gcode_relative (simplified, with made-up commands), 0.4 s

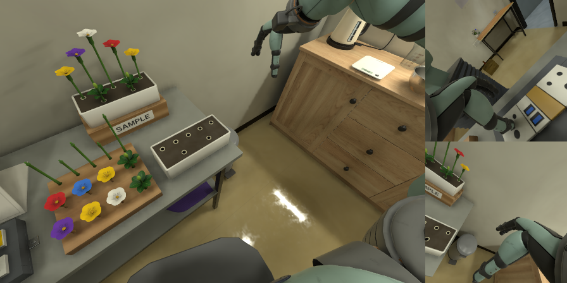R 485 -279 326, 0 0 -100, 100 0 0, 81, tips 13 -10 103, 18 89 104, 3 90 105. L 242 409 54, 1 1 -100, 94 35 1, 59, tips 14 -3 104, 18 -75 105, 3 -75 105. Base. Camera 136 -27 551, 56 -21 -80, -30 -95 4

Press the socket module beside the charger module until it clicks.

T1 G91 G1 X-0.3 Y-0.8 Z-0.1
T2 G91 G1 X-0.8 Y-0.9 Z-5.1 A-0.1 B-0.4 C-0.4 S57.9
